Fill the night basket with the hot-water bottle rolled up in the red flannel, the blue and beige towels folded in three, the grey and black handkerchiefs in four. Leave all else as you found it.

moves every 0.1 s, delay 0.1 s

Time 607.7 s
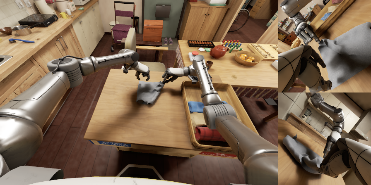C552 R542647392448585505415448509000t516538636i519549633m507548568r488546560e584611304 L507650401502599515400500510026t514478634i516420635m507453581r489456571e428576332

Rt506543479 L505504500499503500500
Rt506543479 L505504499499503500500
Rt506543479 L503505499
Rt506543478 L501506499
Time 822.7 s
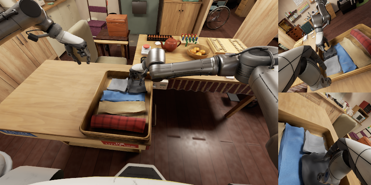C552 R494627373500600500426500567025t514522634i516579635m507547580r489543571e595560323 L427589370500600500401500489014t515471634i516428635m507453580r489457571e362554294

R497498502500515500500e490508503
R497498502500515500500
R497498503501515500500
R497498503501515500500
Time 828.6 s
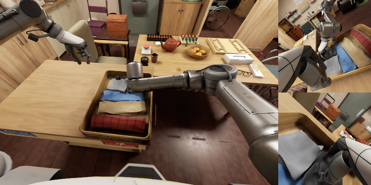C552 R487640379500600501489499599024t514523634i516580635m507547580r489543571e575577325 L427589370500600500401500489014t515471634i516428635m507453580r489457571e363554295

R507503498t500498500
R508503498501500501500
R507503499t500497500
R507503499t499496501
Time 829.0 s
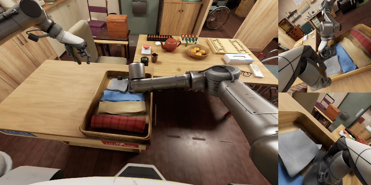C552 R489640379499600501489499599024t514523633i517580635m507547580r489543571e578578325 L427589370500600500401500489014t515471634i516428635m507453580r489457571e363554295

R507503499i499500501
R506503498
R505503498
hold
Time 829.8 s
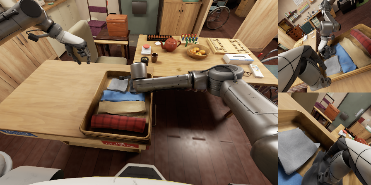C552 R491640379499600501489499599025t514522634i516580635m507547580r489543571e579576325 L427589370500600500401500489014t515471634i516428635m507453580r489457571e363554295

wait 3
R503502498t499496500i500500501
R504500498502500499500
R505497498
R505493498
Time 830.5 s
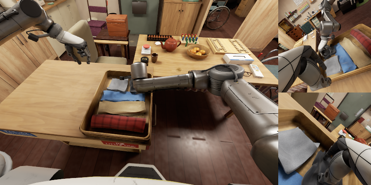C552 R492639378500600502489498599027t514520634i516580636m507547580r489543571e580576324 L427590370500600500401500489014t515471634i516428635m507453580r489457571e363554294

R503489499501499500500t500499500
R502487499t500502500
R501487498500499500500t500503500
R501487498
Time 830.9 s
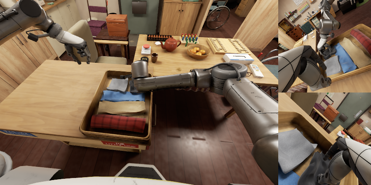C552 R493635378500600503489497599028t513520634i516580636m507547580r489543571e582574325 L427589370500600500401500489014t515471634i516428635m507453580r489457571e362554294

R500488499500499500500
R500489499499498500500
R500490499
R500491499499499500500
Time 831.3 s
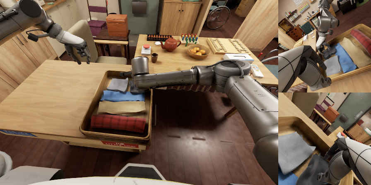C552 R493630378500600502486498599026t514521634i516580636m507547580r489543571e582571325 L427589370500600500401500489014t515471634i516428635m507453580r489457571e362554294

R500493499
R501495499500499500500
R501497499
hold
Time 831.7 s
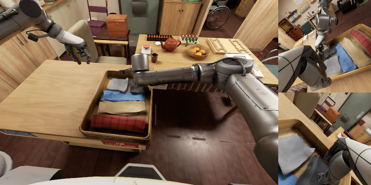C552 R492628378500600501485499599026t514521634i516580636m507547580r489543571e582570326 L427589370500600500401500489014t515471634i516428635m507453580r489457571e362554294

hold
R500500499
R499501499
R498502499
R497503499
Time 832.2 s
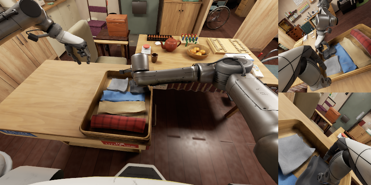C552 R492628378500600501485499599026t514521634i516580636m507547580r489543571e581570326 L427589370500600500401500489014t515471634i516428635m507453580r489457571e362554294

R496504499
R496505500e492500502
R496505500e494501501
R496505499
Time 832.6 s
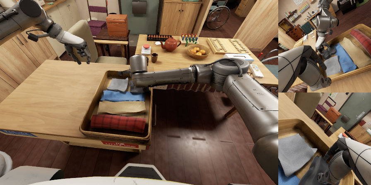C552 R490631378500600501485499599026t514521634i516580636m507547580r489543571e579571326 L427590370500600500401500489014t515471634i516428635m507453580r489457571e362554294

R498506499
R499507499500501500500
R499507499
R498507499500500500500
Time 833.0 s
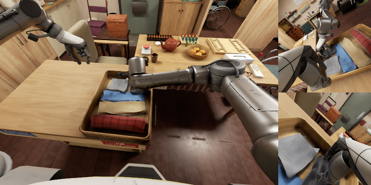C552 R488634378500600501486499599026t514521634i516580636m507547580r489543571e578573326 L427589370500600500401500489014t515471634i516428635m507453580r489457571e362554294

R498506499
R499506499
R500506499
R499506499
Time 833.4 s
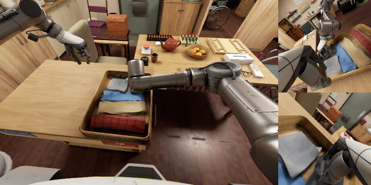C552 R487637378500600501486499599026t514521634i516580636m507547580r489543571e576575325 L427590370500600500401500489014t515471634i516428635m507453580r489457571e362554294

R497506499
R496505499
R496503499
R497502499
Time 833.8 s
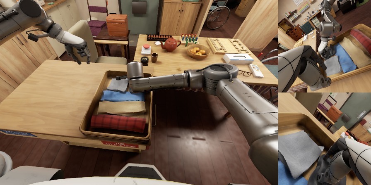C552 R486639379500600501486499599026t514521634i516580636m507547580r489543571e574577325 L427589370500600500401500489014t515471634i516428635m507453580r489457571e362554294

R497501499t500501500
R498501499
R499501499i500500499
hold
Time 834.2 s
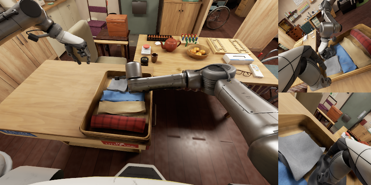C552 R485639379500600501486499599025t514522634i516579635m507547580r489543571e573577326 L427590370500600500401500489014t515471634i516428635m507453580r489457571e362554294

hold
hold
Rt500501499
Ri500500501
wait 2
R501497499
R501493499t500500501
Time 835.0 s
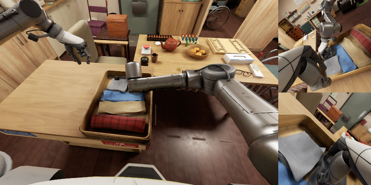C552 R485639379500600501486499599025t514522633i516579636m507547580r489543571e573577326 L427589370500600500401500489014t515471634i516428635m507453580r489457571e362554294

R501489499e499491503
R501485499499500501500
R502481499499499501500
R504479498
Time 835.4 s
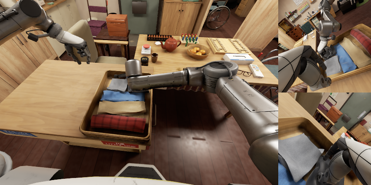C552 R485634379499600500485500599025t514522634i516580636m507547580r489543571e575572326 L427589370500600500401500489014t515471634i516428635m507453580r489457571e363554294

R507479497500498500500
R510480497500497500500
R511482496500496500500
R512483496500495500500
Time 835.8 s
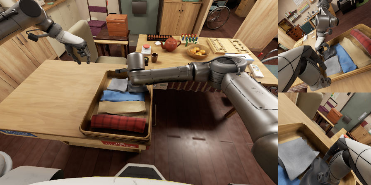C552 R488626378499600500482500598025t514522634i516580636m507547580r489543571e580568327 L427589370500600500401500489014t515471634i516428635m507453580r489457571e362554294

R514483495500495500500
R515483495500495500500e516486498
R515484495500495500500
R514485495500494500500
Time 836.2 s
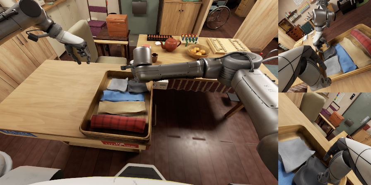C552 R493619376500600500474499597025t514522634i516580636m507547580r489543571e588562325 L427590370500600500401500489014t515471634i516428635m507453580r489457571e362554294

R515485494500494500500
R515485493500494500500
R515486492499494500500
R516487492499494500500
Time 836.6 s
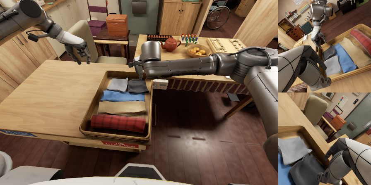C552 R499613374500600501465499594025t514522634i516580636m507547580r489543571e596558323 L427590370500600500401500489014t515471634i516428635m507453580r489457571e362554294

R516488491500493500500
R516488491500493500500
R516489491500494500500
R515490491500494500500
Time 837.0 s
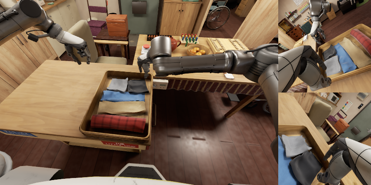C552 R506608371500600500456499590025t514522634i516580636m507547580r489543571e604554319 L427590370500600500401500489014t515471634i516428635m507453580r489457571e362554294

R514492492499494500500e515489492
R511494493499495500500
R508495494500496500500
R506496496
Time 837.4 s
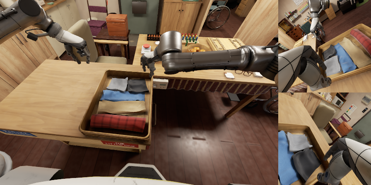C552 R511604368500600500449500586025t514522634i516580636m507547580r489543571e610549316 L427588370500600500401500489014t515471634i516428635m507453580r489457571e362553294

R504498497500499500500
hold
hold
hold
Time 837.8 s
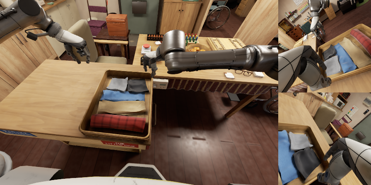C552 R512604367500600500448500585025t514522634i516580636m507547580r489543571e611549316 L427588370500600500401500489014t515471634i516428635m507453580r489457571e362553294

R504497498500499500500t500498500i500502500 L501498498t499504500i500496500
R508495497t499494500i500506500 L500497497t499507500i500492500
R511492496500498500500t499491500i500509500 L500496495500499500500t498510500i500490500
R512490495500497500500t498489500i500510500 L500496494t498510500i500489500
R515489493500497500500t498489500i500510500 L499496494500499500500t498511500i500489500
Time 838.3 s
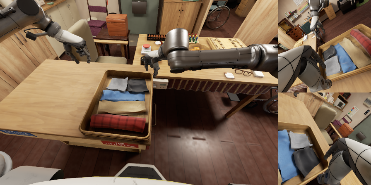C552 R515601366500600500446500584036t513515634i516587636m507547580r489543571e615547313 L427588369500600500401500488027t514479634i516419635m507453580r489457571e361552293

R518488493500497500500t498489500i500511500 L499496494500498500500t498511500i500489500
R519487493499497500500t498490499i500511499 L499495494t498511500i500490500
R519487492499496500500t498490499i500511499 L499495493500499500500t498511500i500490500
R519488492500496500500t498490499i500510499 L499495493500498500500t498510500i500490500
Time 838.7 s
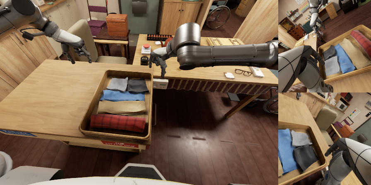C552 R523596364500600500442500581057t511501634i516601635m507547580r489543571e621542308 L426586367500600500401500486048t511493634i516405635m507453580r489457571e360551291

R519488492500496500500t498490499i500509499 L499495493t498510499i500489500
R519489492500496500500 L499495494501499501500t498510499i500490499
R519489492500497500500 L498495494501498501500t499508499i500493499
R519489491499497500500 L498495493500498500500t499505499i500496499
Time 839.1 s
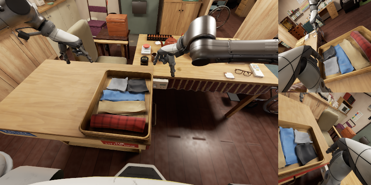C552 R531592361500600500437500578074t509490633i516612634m507547580r489543571e628538301 L425584365500600500401500484069t509507633i516391635m507453580r489457571e358549288

R519489491499496500500 L499495493
R520490491500496500500e513487482 L498495493500499500500
R520490491500496500500 L498496493500498500500
R520490490500496499500 L498496493
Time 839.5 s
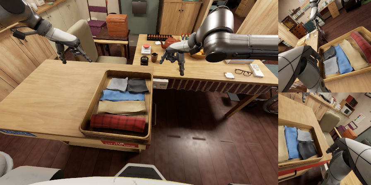C552 R539587357500600500433500574074t509490633i516612634m507547580r489543571e634533292 L424583362500600500402500481073t509510633i516390635m507453580r489457571e356547285

R519490490500496500500 L499495493500499500500
R519491490499496500500 L499495493500498500500
R520492490499496500500 L498495493500498500500
R519491490500496500500 L498495493
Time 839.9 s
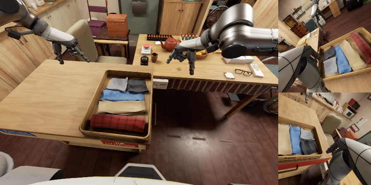C552 R547583354500600500428500569074t509490633i516612634m507547580r489543571e639529284 L423581359500600500402500479073t509510633i516390635m507453580r489457571e355545282

R519492490500496500500 L498495493500499500500
R519493490500497500500 L498495494500498500500
R518493490500497500500 L498496494500498500500
R515493492500497500500 L499496494
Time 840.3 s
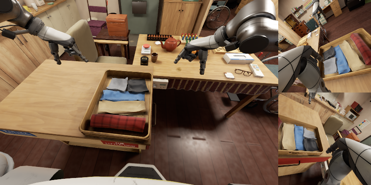C552 R555580350500600500424500566074t509490633i516612634m507547580r489543571e643527275 L422579357500600500403500476073t509510633i516390635m507453580r489457571e354544279

R512495493499497500500 L499496495500499500500
R509497495 L499497497
R507497496500499499500 L499498498
hold
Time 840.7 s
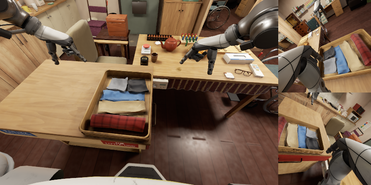C552 R560579347500600500422500563074t509490633i516612634m507547580r489543571e645526272 L421578356500600500403500475073t509510633i516390635m507453580r489457571e353542278

L500499498
hold
hold
hold
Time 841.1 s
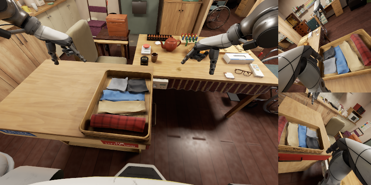C552 R561578347500600500422500563074t509490633i516612634m507547580r489543571e645525271 L421578356500600500403500475073t509510633i516390635m507453580r489457571e353542278

hold
hold
hold
hold
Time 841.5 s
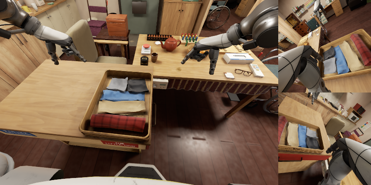C552 R561578347500600500422501563074t509490633i516612634m507547580r489543571e645525271 L421578356500600500403500475073t509510633i516390635m507453580r489457571e353542278

hold
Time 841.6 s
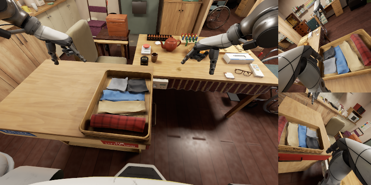C552 R561578347500600500422501563074t509490633i516612634m507547580r489543571e645525271 L421578356500600500403500475073t509510633i516390635m507453580r489457571e353542278

hold
hold
hold
hold
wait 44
done
